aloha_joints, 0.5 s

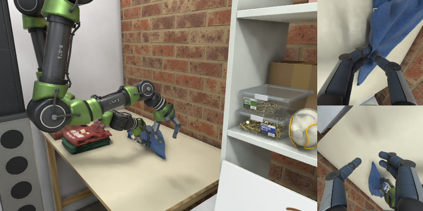R joints 0 -22 121 -20 -53 -147, 422 -252 187, 18 0 -98, -89 43 -16, 40, tips 0 -29 145, 12 28 146, -12 28 147. L joints -40 -2 71 -84 -39 -79, 508 14 47, 50 -1 -87, 86 7 50, 0, tips 0 5 146, 12 -6 147, -12 -4 147. Torso joints 798. Base. Camera -195 -948 587, 61 75 -27, 77 -63 0
[-0.690, -0.036, 1.241, -1.458, -0.686, -1.371, 0.00, 0.000, 0.005, 0.146, 0.012, -0.006, 0.147, -0.012, -0.004, 0.147, -0.001, -0.388, 2.120, -0.355, -0.931, -2.574, 0.32, 0.000, -0.029, 0.145, 0.012, 0.028, 0.146, -0.012, 0.028, 0.147, 0.798, 0.000, 0.000, 0.000]

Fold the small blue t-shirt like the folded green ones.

[-0.670, -0.110, 1.550, -1.198, -0.739, -1.714, 0.00, 0.000, -0.028, 0.123, 0.012, 0.020, 0.132, -0.012, 0.022, 0.132, -0.001, -0.388, 2.120, -0.356, -0.932, -2.574, 0.32, 0.000, -0.029, 0.145, 0.012, 0.028, 0.146, -0.012, 0.028, 0.147, 0.798, 0.000, 0.000, 0.000]
